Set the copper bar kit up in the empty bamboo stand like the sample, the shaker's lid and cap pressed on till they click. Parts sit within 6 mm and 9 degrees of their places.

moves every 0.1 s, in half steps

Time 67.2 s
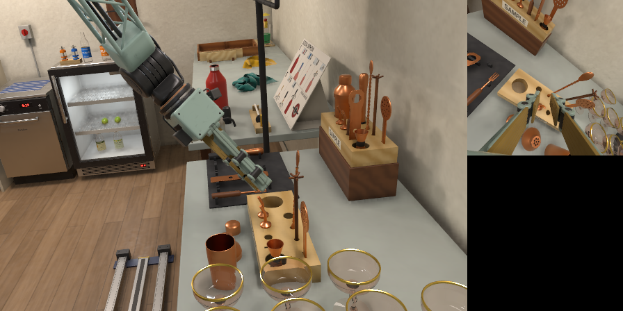C525 R504614460562578491539459418029e416456402

R499504523482462522500
R498504525482462522500
R496506524482462522500
R494508525485462520500
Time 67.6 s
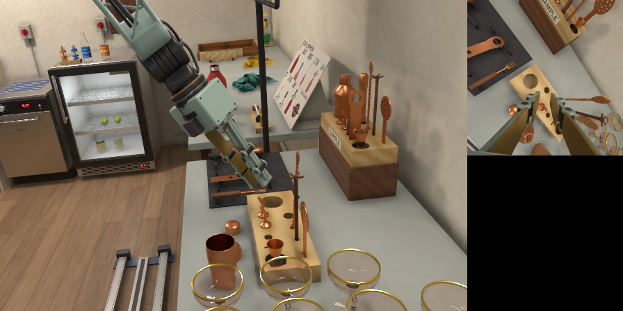C525 R503615466551586495567457439029e419456400

R494508525485462518500
R493510527485460520500
R493510527487460521500
R492510525489460522500
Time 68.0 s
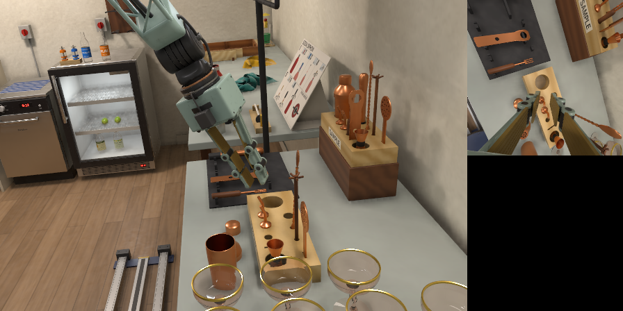C525 R501617471539592497586463466029e423458401

R494510525489458520500
R494512525489458520500
R494512525491458522500
R495514528492456523500
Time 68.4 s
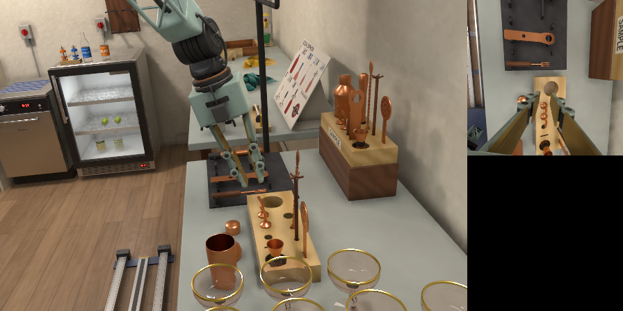C525 R500619477525597499597475498029e428460404

R496514526492454523500
R494514525494454523500
R496514526496452524500
R495514528496450526500
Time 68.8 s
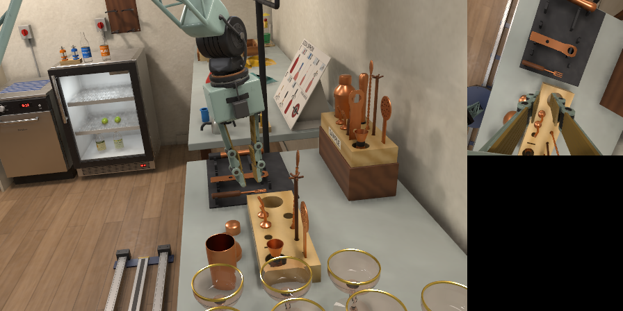C525 R499622483508600499594492533029e435466408

R494516530497448528500
R492518529498444531500
R494518530500442532500
R491520533501440534500
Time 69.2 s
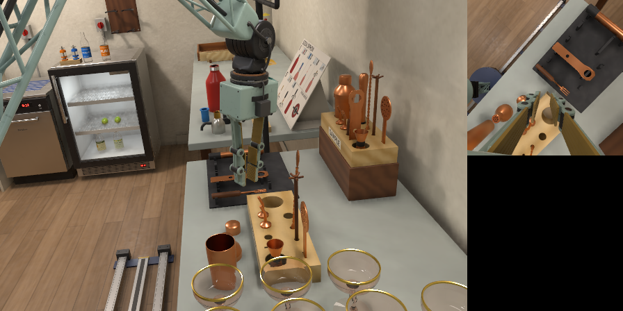C525 R497625489488599496572512568029e446476416

R491522533504436539500
R493524534505434542500
R493524534505434542500
R490522530506440538500
